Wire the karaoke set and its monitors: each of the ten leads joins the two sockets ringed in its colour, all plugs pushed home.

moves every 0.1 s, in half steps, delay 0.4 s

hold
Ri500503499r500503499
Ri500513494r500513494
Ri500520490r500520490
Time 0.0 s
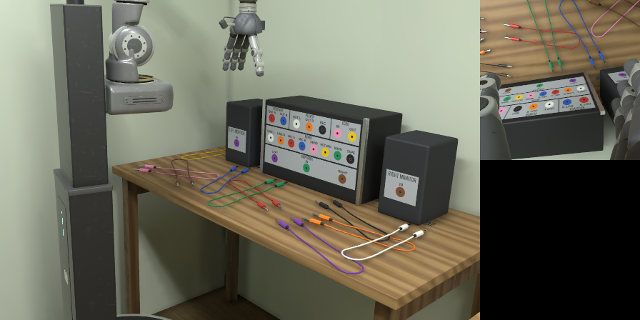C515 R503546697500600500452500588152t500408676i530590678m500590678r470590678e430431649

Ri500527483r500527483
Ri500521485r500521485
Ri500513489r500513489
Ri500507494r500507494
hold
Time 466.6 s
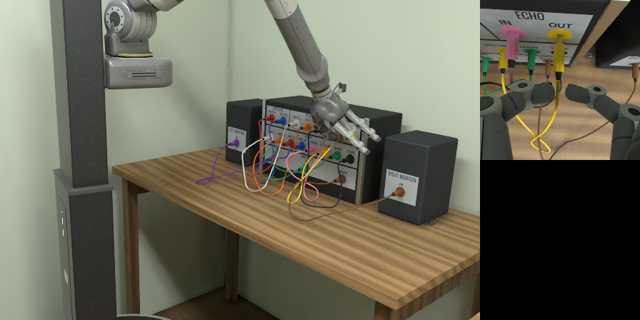C515 R578598657541584535566500425012t500481658i530624658m500516661r470623659e494463603

Rt500505499
Rt500505499m500494499
Rt500504500m500494500
Rt500504500m500495500
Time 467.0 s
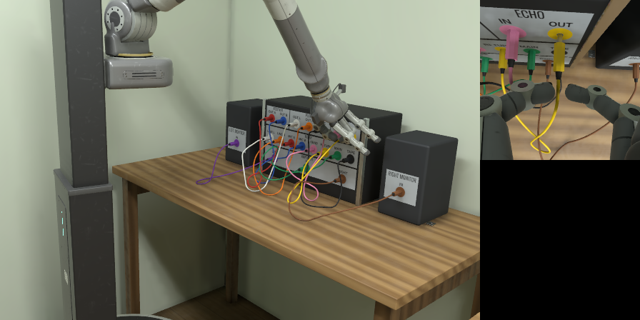C515 R578598657541584536566500425011t500482658i530623658m500516661r470625656e494464602

Rt500504500m500495500
Rt500504500m500494500
R506500504t500500499m500497499
R512500510t500508495i500499500m500486491r500500499
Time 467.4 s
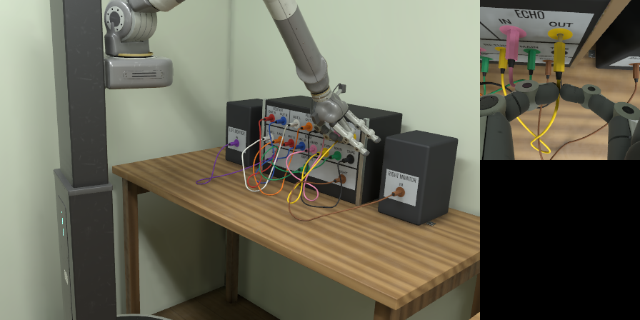C515 R578598657541584536566500425000t500487658i530623658m500509661r470622659e494464602

R517500517t500516489i500496503m500475481r500497503
R523498521t500522485i500493505m500468473r500494505
R526498524i500494505m500468474r500493505
R531498527i500496503r500492506
R523500521i500498502r500492506
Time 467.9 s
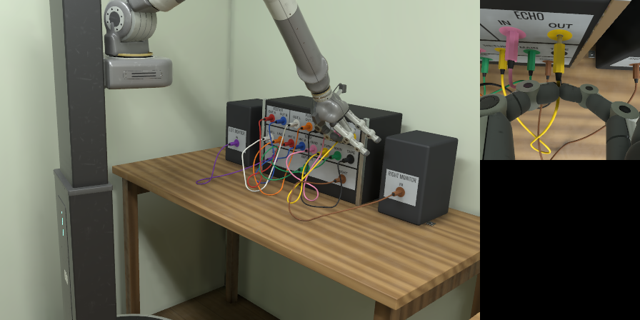C515 R579598657541584536566500425000t500487659i530622659m500508661r470622660e495464603

Rt500520486i500498501r500492505
R519498516r500496503
Ri500497502
R516498515i500496502m500468475r500498501
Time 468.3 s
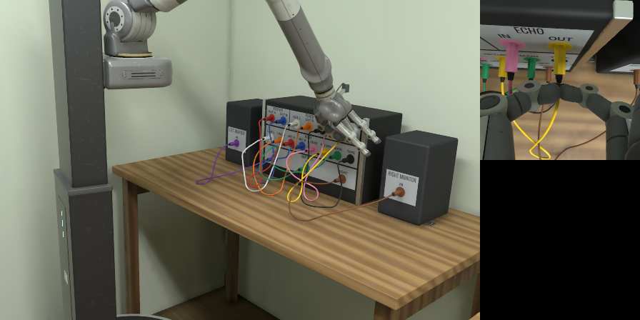C515 R581598660540584536566500425000t500489658i530610669m500508661r470612667e496465605

R508498505t500510492i500501499m500480484r500503498
R499500498t500492499i500511492m500505495r500511492
R499500496t500478500i500518486m500523499r500520484
R497498497t500476502i500514489m500527501r500515488
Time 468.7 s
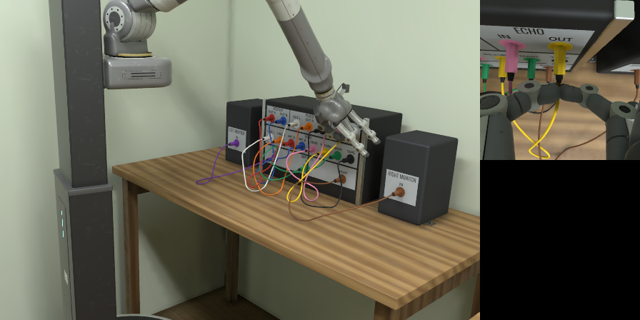C515 R581598660541584536566500425000t500489658i530607670m500508661r470608671e497465605

R486492486i500509493m500521503r500510491
R473482474t500491501m500508501r500507494
R458468462t500497500
R443460457500502500500
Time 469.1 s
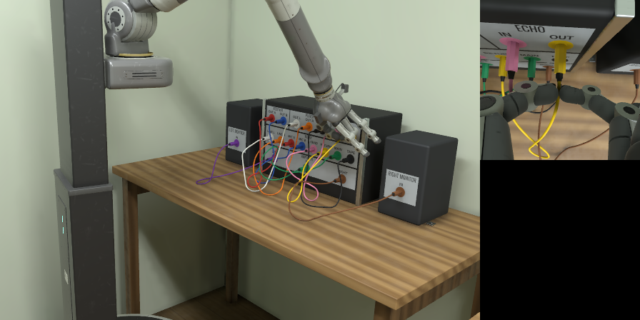C515 R581598660541584536566500425019t500477657i530619662m500520658r470616664e496464604

R445458472
R451458495503502501500
R454456519
R453450539500502500500
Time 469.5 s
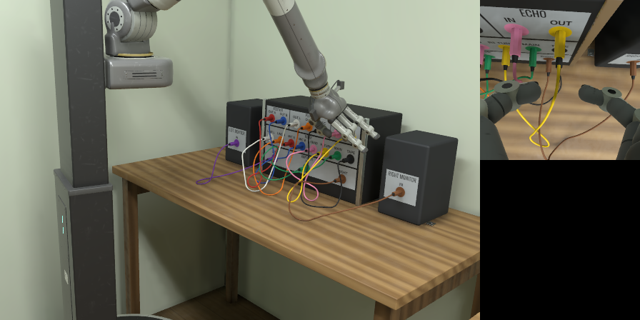C515 R575594654541584535566499425045t500465658i530625657m500533660r470623659e490460600

R445444548500500500500
R442440550500496500500
R442440545
R446442544502496499500
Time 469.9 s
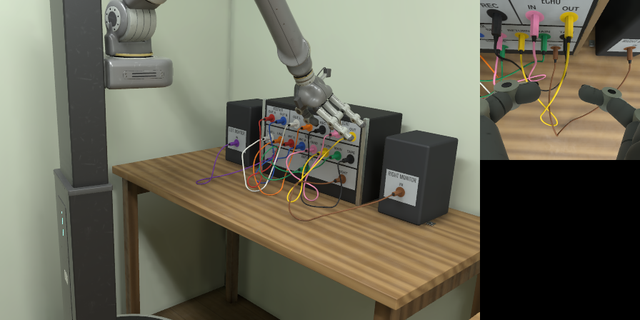C515 R562582653542584535564500423045t500464658i530625657m500533660r470625657e478446600

R456450536504496499500
R467462525504498499500
R483482511
R497496503
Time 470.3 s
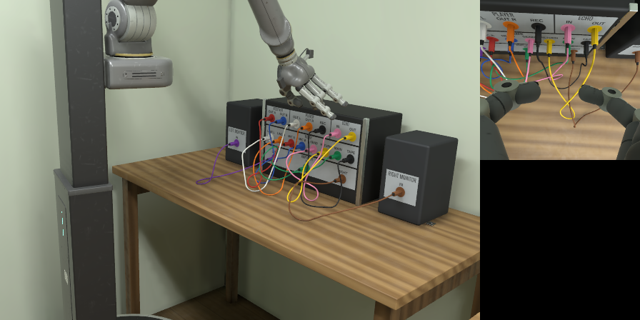C515 R549569664543583535565499424045t500464658i530625657m500533660r470625657e466433607

hold
R502500499502500499500
hold
hold
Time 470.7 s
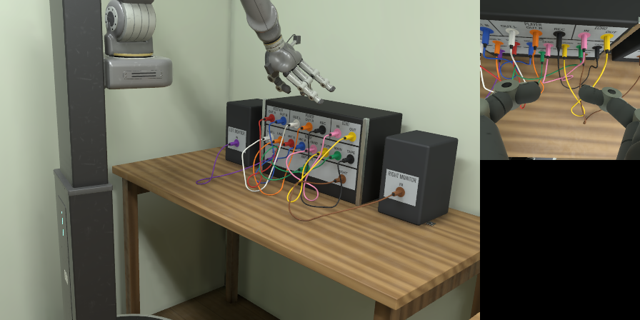C515 R543562668543582537566499424045t500464658i530625657m500533660r470625657e461429608

hold
hold
hold
R499500503
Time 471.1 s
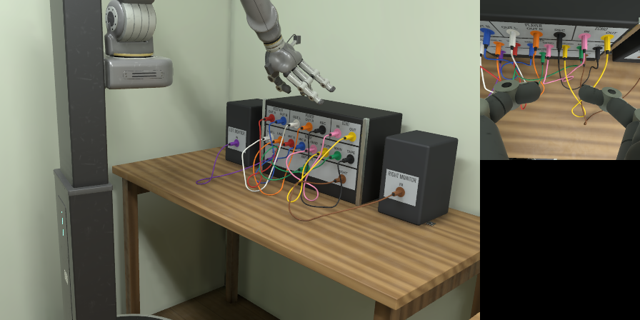C515 R543562668543582538566500425045t500464658i530625657m500533660r470625657e461430607

hold
hold
hold
hold
hold
